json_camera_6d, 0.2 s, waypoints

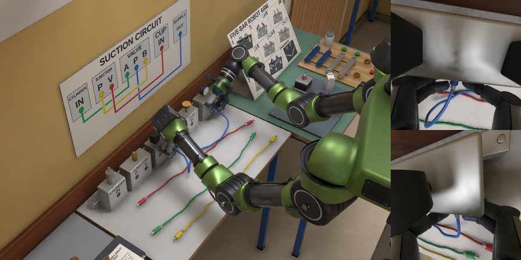R 71 -74 1996, -26 83 49, 59 -26 76, 18, tips 0 -18 129, 12 17 130, -12 17 130. L -77 73 1847, -8 67 74, 55 -59 60, 19, tips 0 19 129, 12 -17 131, -12 -18 131. Base. Camera 1384, 0 -72 -70
{"right": {"position": [0.071, -0.074, 1.996], "rotation": [-0.765, -0.491, 0.417, 0.587, -0.265, 0.765], "gripper": 0.018, "thumb": [0.000, -0.018, 0.129], "index": [0.012, 0.017, 0.130], "middle": [-0.012, 0.017, 0.130]}, "left": {"position": [-0.077, 0.073, 1.847], "rotation": [-0.833, -0.451, 0.320, 0.547, -0.587, 0.597], "gripper": 0.019, "thumb": [0.000, 0.019, 0.129], "index": [0.012, -0.017, 0.131], "middle": [-0.012, -0.018, 0.131]}, "base": [0.000, 0.000, 0.000]}

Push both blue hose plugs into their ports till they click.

{"right": {"position": [0.073, -0.074, 1.996], "rotation": [-0.765, -0.490, 0.417, 0.587, -0.265, 0.765], "gripper": 0.019, "thumb": [0.000, -0.019, 0.130], "index": [0.012, 0.018, 0.131], "middle": [-0.012, 0.017, 0.130]}, "left": {"position": [-0.076, 0.073, 1.847], "rotation": [-0.833, -0.450, 0.320, 0.547, -0.587, 0.597], "gripper": 0.020, "thumb": [0.000, 0.019, 0.129], "index": [0.012, -0.018, 0.131], "middle": [-0.012, -0.019, 0.131]}, "base": [0.000, 0.000, 0.000]}
